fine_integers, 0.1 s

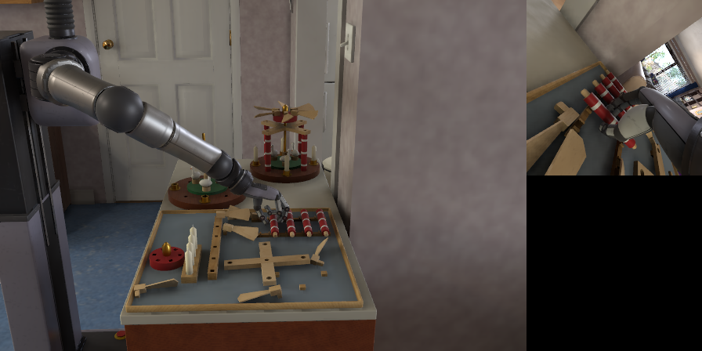R 569 -197 27, 21 -1 -98, 98 -1 21, 21, tips 13 23 104, 20 56 105, 5 57 105, -8 34 56. Base. Camera 503 -1403 598, 3 94 -35, 100 -4 -1
56907,-19732,2672,21159,21011,2167,2129,1269,2257,10446,2023,5627,10530,530,5664,10492,-833,3381,5565,0,0,0

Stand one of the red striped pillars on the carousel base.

56898,-19715,2672,21154,21017,2166,1378,1269,2657,10446,2023,5127,10530,530,5264,10492,-831,3419,5552,0,-3,0
